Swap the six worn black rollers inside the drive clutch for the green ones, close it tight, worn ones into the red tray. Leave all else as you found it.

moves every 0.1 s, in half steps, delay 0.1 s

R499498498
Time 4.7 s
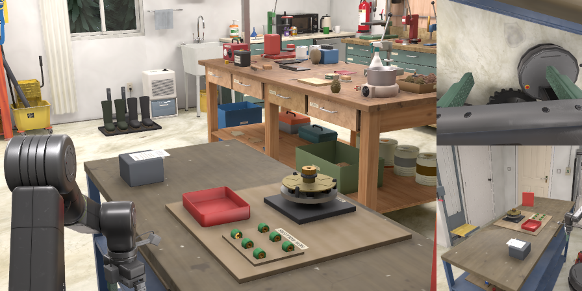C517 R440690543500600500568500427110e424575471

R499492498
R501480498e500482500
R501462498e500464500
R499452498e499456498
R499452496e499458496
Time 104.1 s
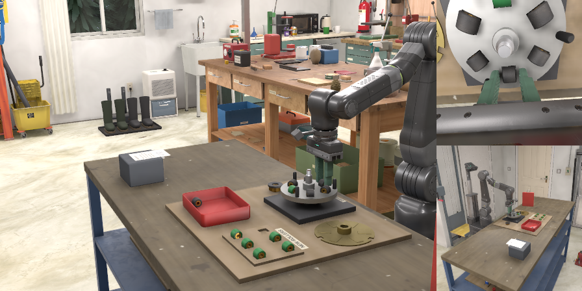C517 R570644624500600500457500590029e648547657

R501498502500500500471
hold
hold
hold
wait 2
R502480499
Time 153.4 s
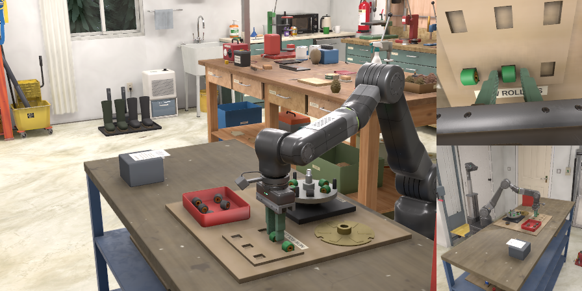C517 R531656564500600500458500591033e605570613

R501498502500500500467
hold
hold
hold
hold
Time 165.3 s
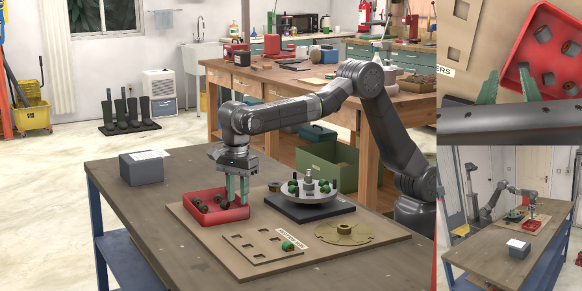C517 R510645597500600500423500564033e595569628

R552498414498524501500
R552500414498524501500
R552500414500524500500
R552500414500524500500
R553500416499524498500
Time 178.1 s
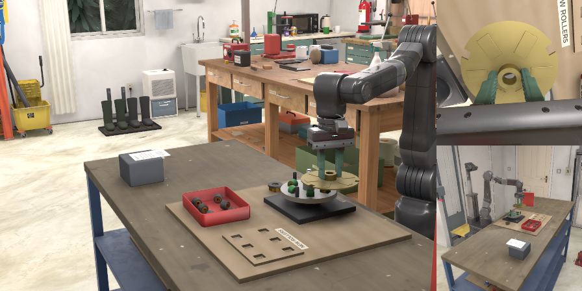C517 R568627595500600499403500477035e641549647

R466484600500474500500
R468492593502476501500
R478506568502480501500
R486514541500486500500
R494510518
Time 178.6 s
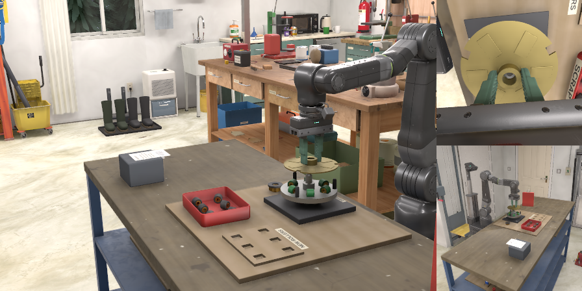C517 R560625617500600500410500455035e643548653

R500502506
hold
hold
R502516499501498502500
R502534499501496502500
R502532499
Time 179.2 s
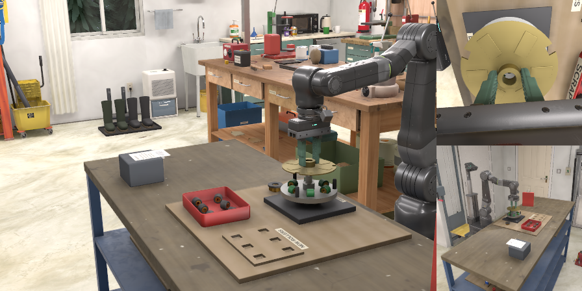C517 R559628619500600500411500454035e643548653

R500522500
R501518502
R502518501
R502516499
R502514501
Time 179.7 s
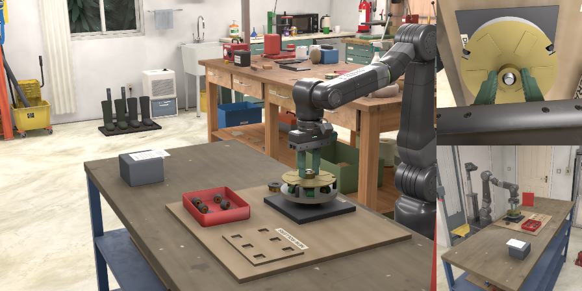C517 R559636619500600500412500453035e641548652

R502506501
hold
hold
R501500502500500500527
hold
hold
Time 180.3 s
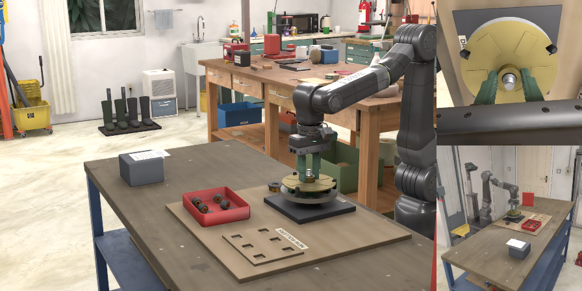C517 R559638619500600500412500453035e640548652

hold
hold
R502498499
hold
hold
hold
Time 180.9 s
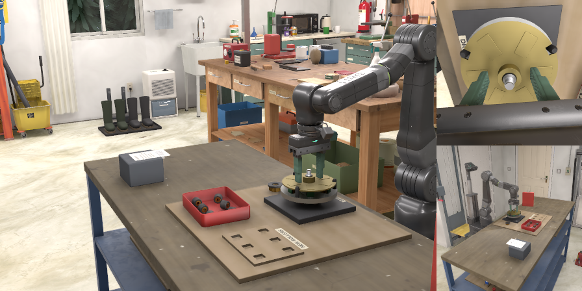C517 R559638619500600500412500453062e640548652

R501476502
R501452502
R500444506500498500500
R495452514
R480474536500496500500
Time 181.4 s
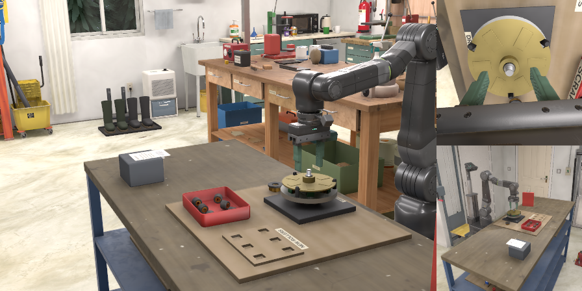C517 R559629620500600500412500452062e642548653

R467496558500494500500
R457512573500492500500
R455522582500492500500
R456530584500492500500
R455534580502492499500
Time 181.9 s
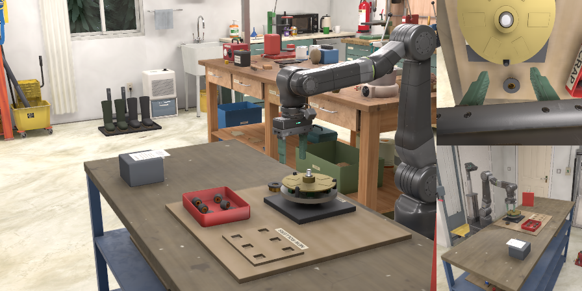C517 R548630637500600499416500446062e638548654

R459544573502492501500
R467552562501492502500
R479548540501494502500
R492540518502496499500
R499522504
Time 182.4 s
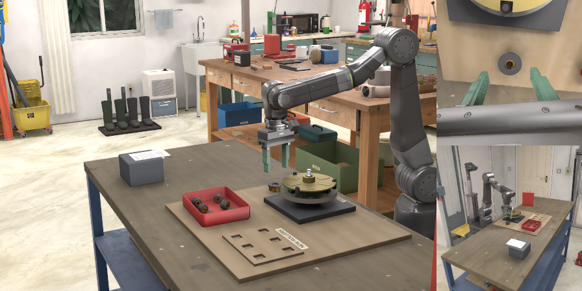C517 R539643653500600500419500441062e626550654

hold
hold
hold
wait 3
R504498499
hold
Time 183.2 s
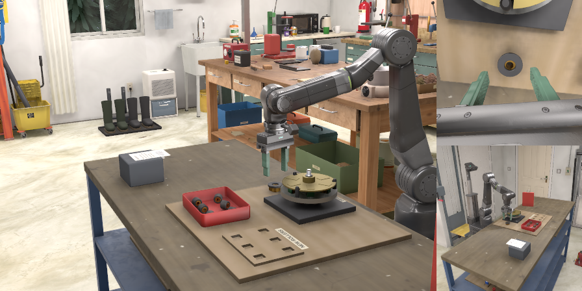C517 R539644654500600500420500440062e625551654

hold
hold
R500514500
R500530500
R500538500
R500538500
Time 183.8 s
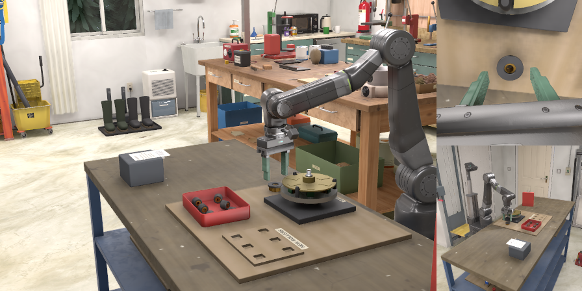C517 R539649653500600500420500440062e623551654

R500530500
R502520499
hold
R502502499
R502500499499500502460
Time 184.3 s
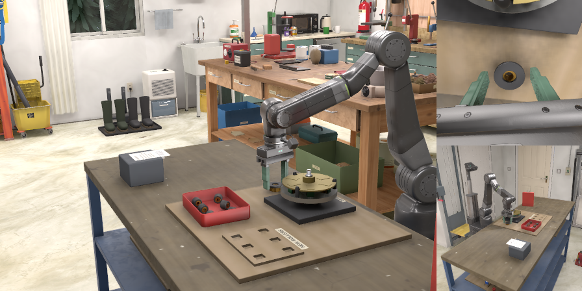C517 R539655653500600500420500440062e620552653

R502500499499500502460
R502498501500500500460
R502498501500500500460
R502498499500500500490
R502498499500500500490
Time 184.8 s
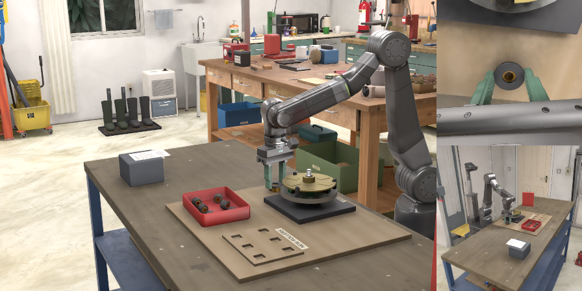C517 R539655653500600500420500440044e620552653

R502498499500500500490
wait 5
R502476499500498500500
R503450497500496500500
R514426482500490500500
R524416465500484500500
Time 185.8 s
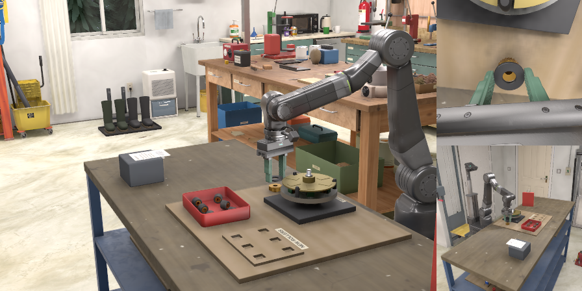C517 R539648653500600500421500438044e623551654

R535422445500480500500
R544438429500480500500
R549452419500480500500
R551462417499480498500
R551470417499480498500
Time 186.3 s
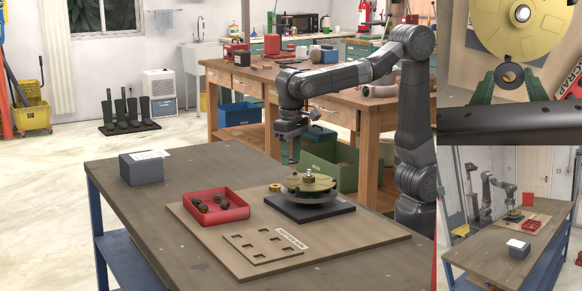C517 R550630635499600500434500425044e637548654

R546480422498482501500
R537502443498486501500
R522520465499490498500
R508528483
R503532495
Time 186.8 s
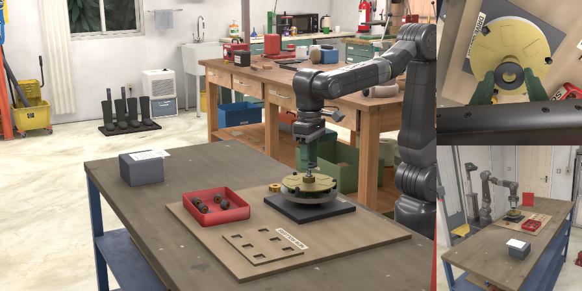C517 R559630619500600500445500416044e642548653

R501528502
R501522502
R502514501
hold
hold
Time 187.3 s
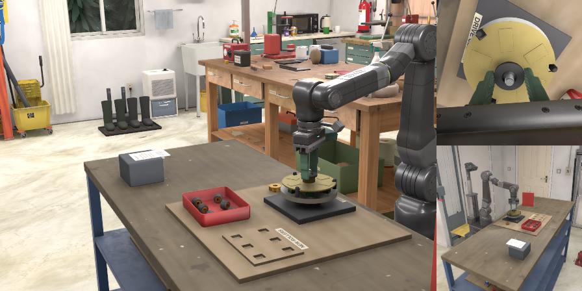C517 R559636619500600500445500417044e641548652

hold
R502498501500500500512
hold
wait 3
R500500500
hold
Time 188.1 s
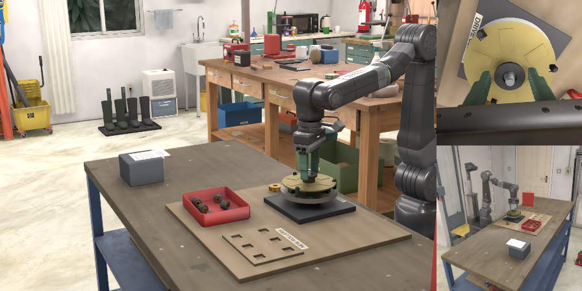C517 R559636619500600500445500417056e641548652

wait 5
R501500502
hold
hold
hold
R500476500
R501456502
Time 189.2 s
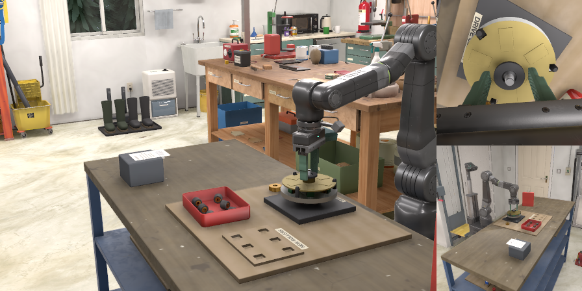C517 R559635619500600500445500417056e641548652

R496454509500496500500
R489468521500494500500
R476488543500490500500
R463506565500484500500
R456522576500482500500
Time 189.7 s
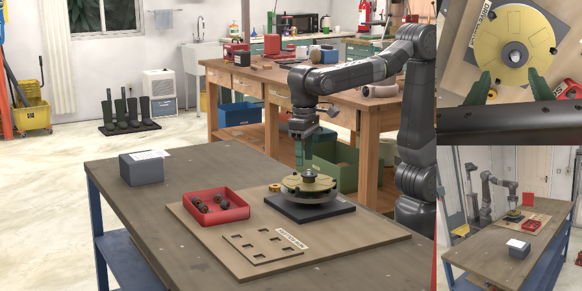C517 R555627626500600500450500413056e641548653

R454530578500480500500
R456534577501480502500
R457540575501480502500
R464548567501480502500
R469554557500482500500
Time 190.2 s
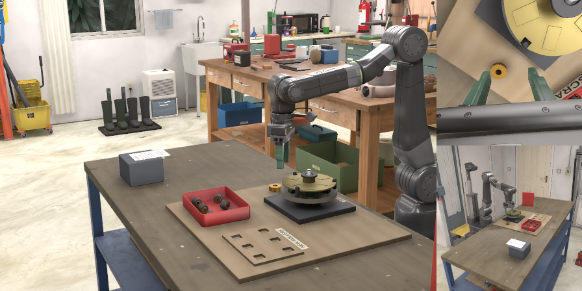C517 R542637647500600499468499405056e632549654

R480548536502488499500
R492538517502492501500
R499520504
hold
R502498499500500500500
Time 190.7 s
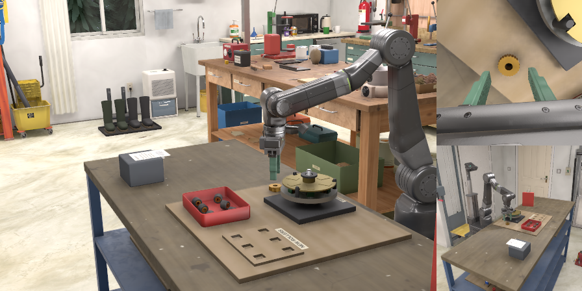C517 R538647654500600500477500403056e623551654

hold
R502502499
R502516499
R502530501
R502538501
R502538501
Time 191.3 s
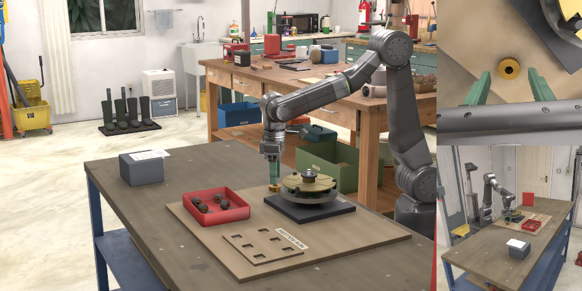C517 R538652654500600500477500403056e622552654

R502532501
R502522499
R504510499
hold
hold
